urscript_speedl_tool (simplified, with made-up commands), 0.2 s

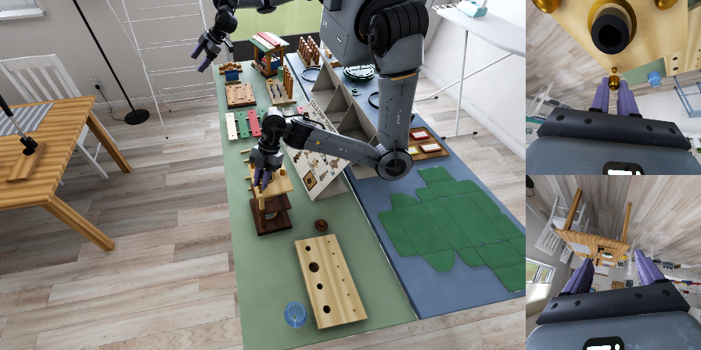R -302 507 1043, -70 71 -10, 41 29 -86, 74. L -29 646 480, -22 90 -37, 86 0 -51, 19. Base. Camera 974, -3 78 62, 100 3 0

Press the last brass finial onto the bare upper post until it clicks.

right: speedl(in_tool([0.000, 0.000, 0.000, 0.00, 0.00, 0.00]), a=5)
right: rq_move(55)
left: speedl(in_tool([0.000, 0.000, 0.000, 0.00, 0.00, 0.00]), a=5)
left: rq_move(255)
set_base([0.000, 0.000, 0.00])
